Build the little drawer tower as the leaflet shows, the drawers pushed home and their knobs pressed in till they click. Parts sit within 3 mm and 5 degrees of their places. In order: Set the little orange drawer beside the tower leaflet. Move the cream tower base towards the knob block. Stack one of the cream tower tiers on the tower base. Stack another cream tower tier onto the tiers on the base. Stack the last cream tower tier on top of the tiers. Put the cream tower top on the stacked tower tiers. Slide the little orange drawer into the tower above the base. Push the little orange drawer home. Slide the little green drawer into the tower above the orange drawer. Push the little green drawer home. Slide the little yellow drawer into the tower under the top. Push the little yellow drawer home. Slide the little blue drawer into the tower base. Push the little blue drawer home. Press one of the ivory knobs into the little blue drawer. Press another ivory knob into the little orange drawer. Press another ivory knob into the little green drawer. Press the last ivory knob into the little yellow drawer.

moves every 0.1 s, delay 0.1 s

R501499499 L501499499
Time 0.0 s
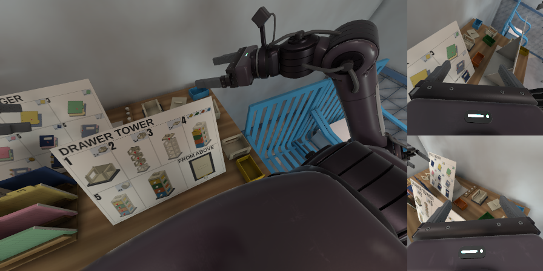C556 R507562348416540537541502591110e611585294 L395571315560557557575485436110e378546203

R501498499 L501498499
R501494499e500493501 L501493499e500494502
R501488499e500488500 L501488499e500488502
R501483499e500482500 L501483499e500483502
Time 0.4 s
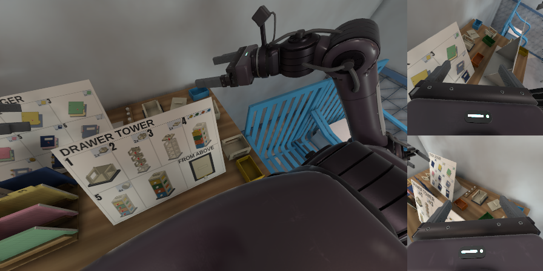C556 R507562348416540537541502591110e611585294 L395570315560557557575485436110e378546203

R501479499e501478501 L501479499e500480502
R501474499e501474503 L501474499e500478503
R501473499e501474503 L501473499e500478504
R501476499e501475502 L501475499e500477503
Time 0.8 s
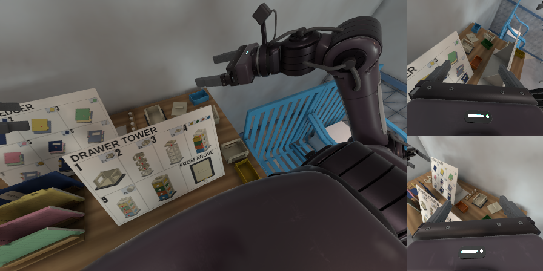C556 R507561348416540537541502591110e611585294 L395569315560556557575485436110e378547203

R501480499e501478500 L501480499e500479502
R501480499e500479500 L500480499e500480502
R501479499e500479500 L500479499e500479502
R500478499e500478501 L501478499e500479502
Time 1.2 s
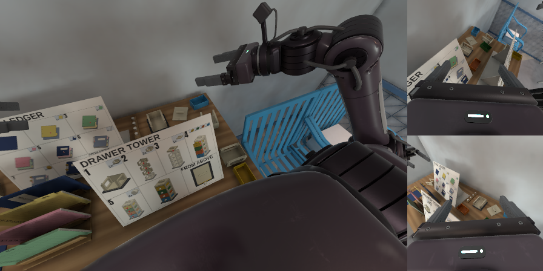C556 R507561348416540537541502591110e611585294 L395569315560557557575485436110e378547204

R501478498e500478501 L501479499e500479502
R501478498e501478501 L501479499e500479502
R501480499e501479500 L501479499e500480502
R501481499e501479500 L501480499e500481502
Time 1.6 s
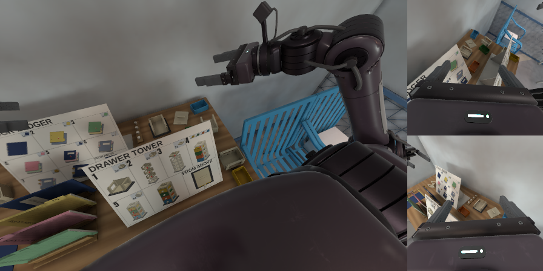C556 R507560348416540537541502591110e611585295 L395569315560557557575485436110e378546204

R501481499e500480500 L501480499e500481502
R501479499e500479501 L501479499e500480502
R501479499e500478501 L501479499e500480502
R501479499e501478500 L501480499e500480502
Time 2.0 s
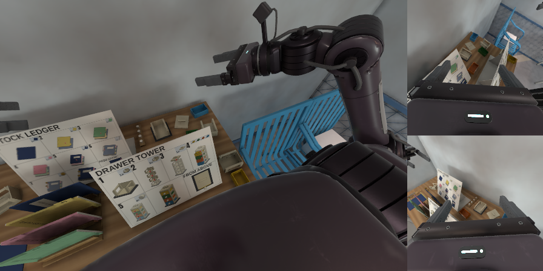C556 R507561348416540537541502591110e611585294 L395569315560557557575485436110e378546204

R501479499e501478500 L501479499e500479502
R501481499e500480500 L501480498e500480502
R501485498e499483498 L501485498e500482501
R501491498e499489497 L501491499e500487501
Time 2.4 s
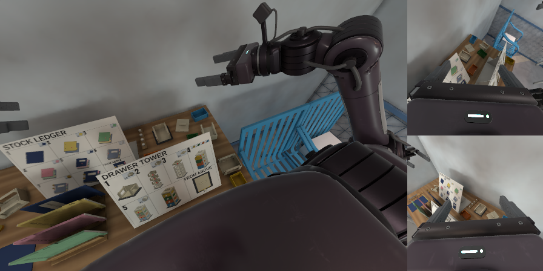C556 R507561348416540537541502591110e611585294 L395569315560557557575485436110e378546203

hold
hold
hold
hold
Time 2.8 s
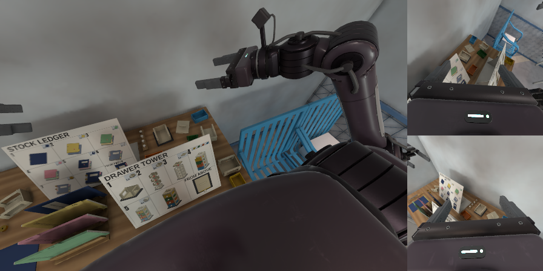C556 R507563348416540537541502591110e611585293 L395571315560557557575485436110e378546203

R501498499
B500500499
B498499490
B494498475
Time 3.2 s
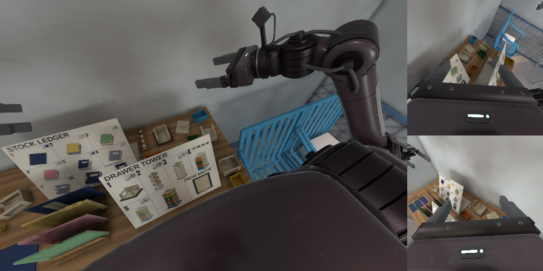C556 R507563348416540537541502591110e611585294 L395571315560557557575485436110e378546203

B490496460
B487495447
B485494438
B484494432
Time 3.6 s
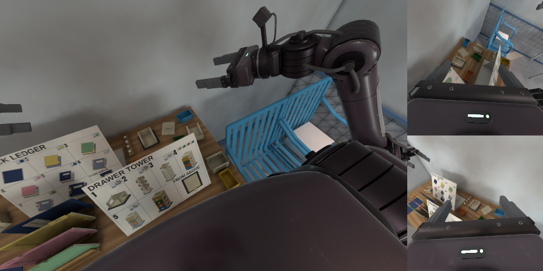C556 R507562348416540537541502591110e609585296 L396571314560556557575485436110e378546200

B484494432
B485494435
B486495442
B489496453
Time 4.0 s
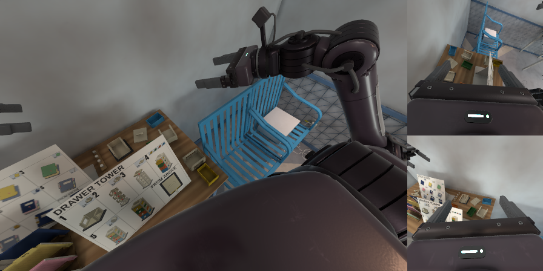C556 R507562348416540537541502591110e608585296 L395571315560557557575485436110e377546201

B492497467
B496498483
hold
hold
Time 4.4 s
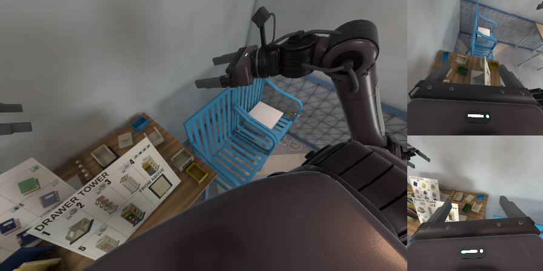C556 R506562348416539537541502591110e610585294 L395571315560557557575485436110e377546204

hold
hold
hold
hold
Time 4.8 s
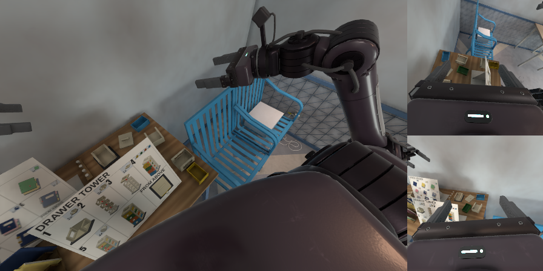C556 R507562348416540537541502591110e611585293 L395571315560557557575484436110e378546203

hold
hold
L500500499500499500468
L500504499499495501500
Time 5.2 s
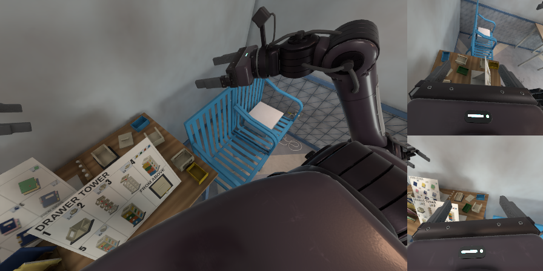C556 R507562348416540537541502591110e611585293 L395571315560557557575485436110e378546203

L499509500497490502500
L497517500495483503500
L496525501493476503500
L494531502491469504500
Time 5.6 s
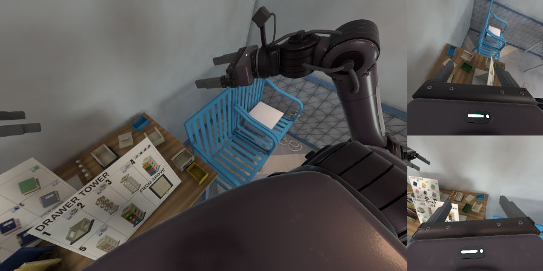C556 R507562348416540537541502591110e611585293 L394577315546562564587484453089e378547199

L493536501489465505500
L492538500489463505500
L493538499488462503500
L493538498488462501500
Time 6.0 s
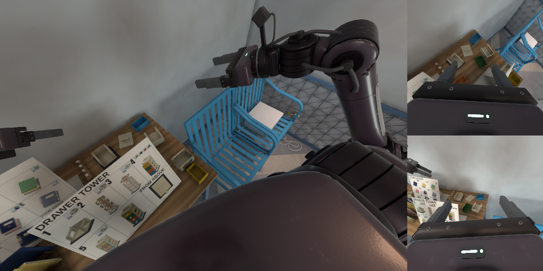C556 R507562348416540537541502591110e611585294 L390593316506575566599486507078e379549196

L494538498488463499500e494502543
L495538496488463497500e498502551
L496538496488462496500e500499557
L498539495489462494500e505492557
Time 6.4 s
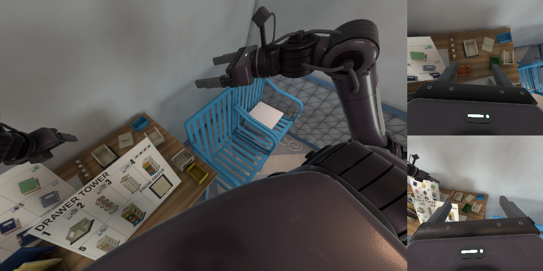C556 R507562348416540537541502591110e611585294 L388610315476586546579490561078e377550212

Re501499500 L499538495490462492500e510484553
L499538494492462491500e513481549
L499536495494462490500e515484544
L500536495496462489500e515490537
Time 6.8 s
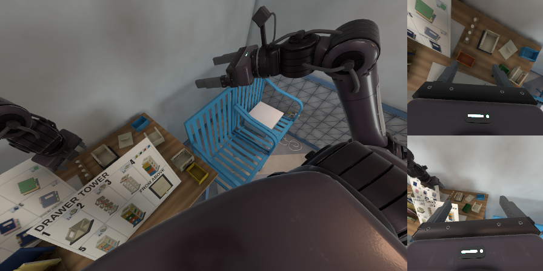C556 R507562348416540537541502591110e611585293 L387627313469594517532493595078e381545234

L501537496497463488500e512504528
L501539497499463487500e509518521
L502541498500464487500
L502542498501467489500
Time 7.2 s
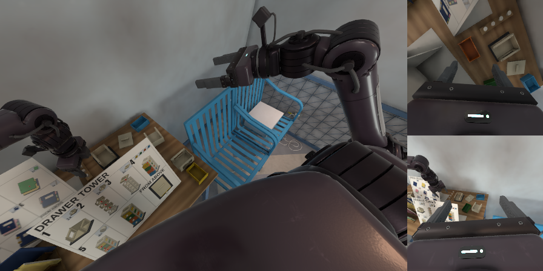C556 R507562348416540537541502591110e611585293 L387644313483599499474497597078e386546246

L502541499502471491500
L502540499503477493500
L502537499504482495500
L502529499503487497500
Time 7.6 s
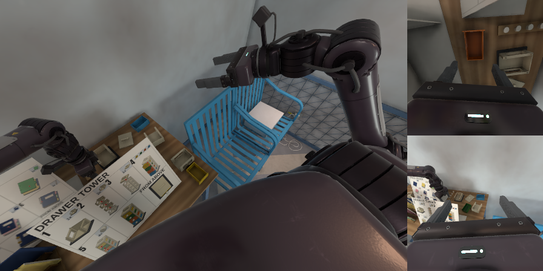C556 R507562348416540537541502591110e611585293 L388663313497600497438500578078e388558248

L501518499502492498500
L500508499
L500502499501499500500
hold
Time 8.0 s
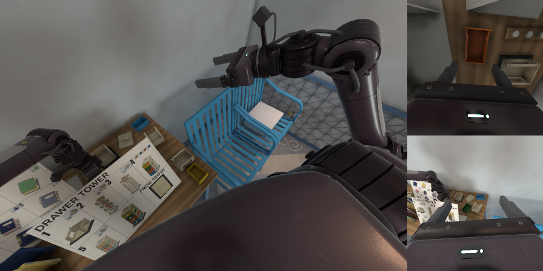C556 R507562348416540537541502591110e611585293 L389670313500600500430500571078e389564248

hold
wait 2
L500499498
L500498498
L500498498
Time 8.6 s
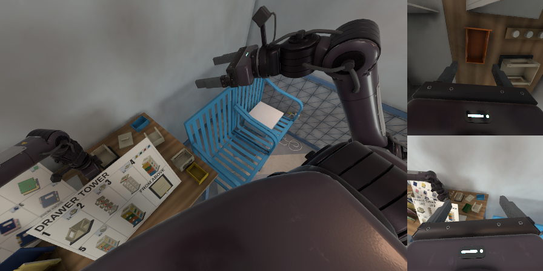C556 R507562348416540537541502591110e611585293 L389670313500600500430500571078e389564248

hold
hold
L500509498
L499518498
L499526498
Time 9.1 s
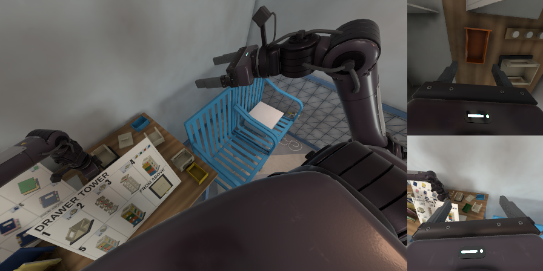C556 R507562348416540537541502591110e611585293 L389671313500600500430500571078e389565248

L499529499
L499527498
L499522498
L499517498
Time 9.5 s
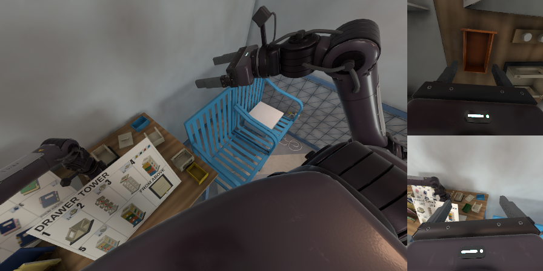C556 R507562348416540537541502591110e611585293 L388682312500600499430500571078e393571251

L500512499
L501506499
hold
hold
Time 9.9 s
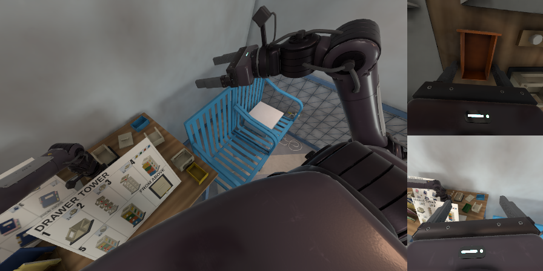C556 R507562348416540537541502591110e611585293 L388689312500600500430500571078e395575252

L500499499500500499460
L500499499500500499460
L500500498500500500460
hold
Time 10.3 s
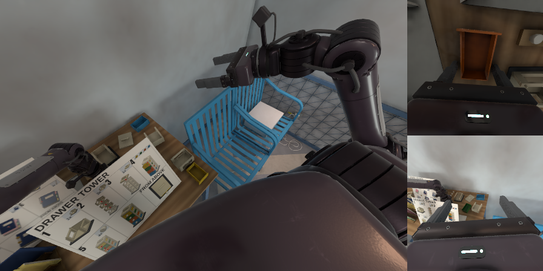C556 R507562348416540537541502591110e611585293 L388689312501600500430501571078e395575253

hold
L500499499500500500460
L500499499500500500490
L500499499500500500490
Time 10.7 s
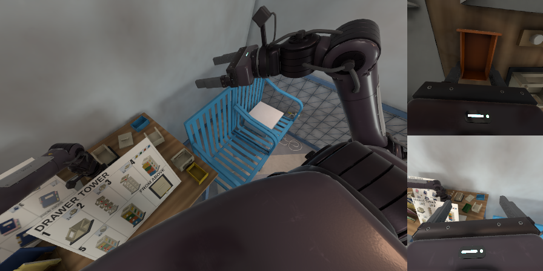C556 R507562348416540537541502591110e611585293 L388689312500600500430501571058e395575253

L500499499500500500490
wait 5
L500489498
L500477498e492485497
L500464499500501500500e488477493
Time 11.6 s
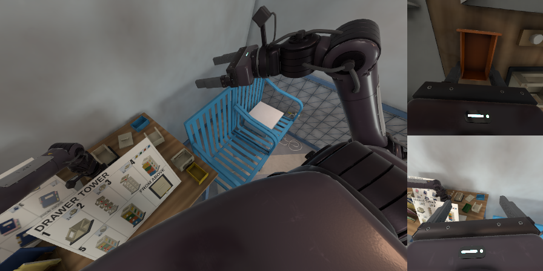C556 R507562348416540537541502591110e611585293 L388688312500600499430501571057e395574252

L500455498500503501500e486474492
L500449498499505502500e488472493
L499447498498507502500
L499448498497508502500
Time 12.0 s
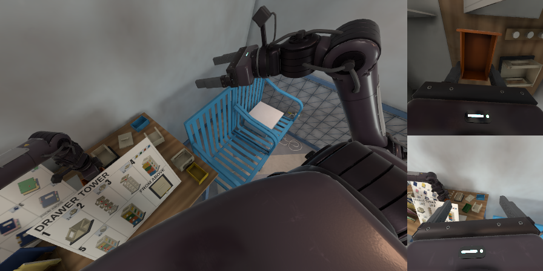C556 R507562348416540537541502591110e611585293 L388669312498600500433499574057e388563248

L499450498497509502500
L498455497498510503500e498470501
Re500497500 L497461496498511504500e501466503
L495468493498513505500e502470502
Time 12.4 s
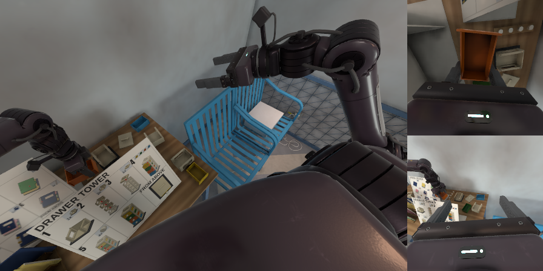C556 R507563348416540537541502591110e611585293 L387648312494600497444499583057e386551245

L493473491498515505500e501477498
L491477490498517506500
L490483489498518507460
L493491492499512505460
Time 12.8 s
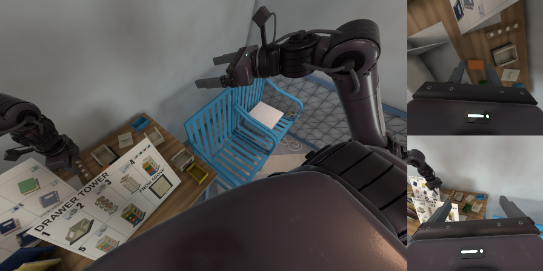C556 R507562348416540537541502591110e611585293 L384635309485599496464498593047e385539243

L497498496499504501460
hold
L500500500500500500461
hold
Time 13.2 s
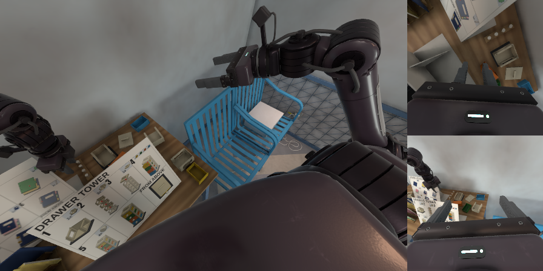C556 R507562348416540537541502591110e611585293 L382633307481598497474498597032e385538242

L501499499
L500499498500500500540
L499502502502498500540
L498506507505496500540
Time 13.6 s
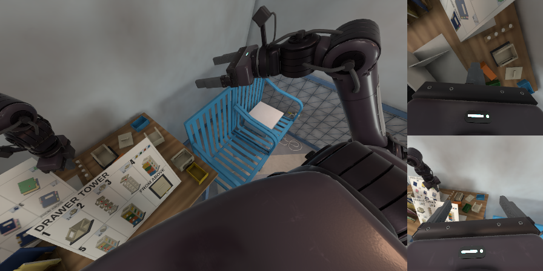C556 R507562348416540537541502591110e611585293 L382633307481598497475498597000e385538242

L497513514510492500540
L496518521514489500540
L495520524516487499527
L495520524517486499500
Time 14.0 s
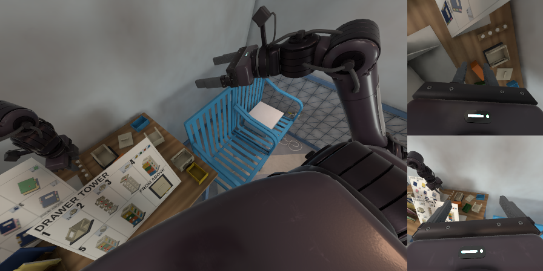C556 R507562348416540537541502591110e611585293 L381639314481598508464486592042e384542241

L497519520515487497500
L500518515513488495500
L503518511512489492500
L505518507511489490500
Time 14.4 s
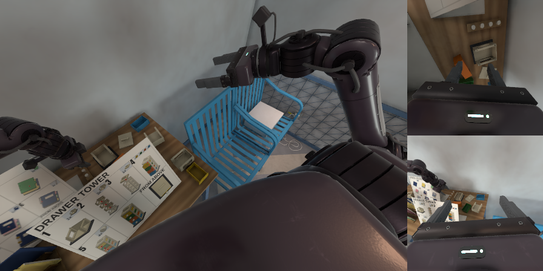C556 R507562348416540537541502591110e611585293 L380648323482595525445469578056e382549239

L507517504511490487500
L509518500510490484500
L512518496509490480500e497514486
L516519493509491477500
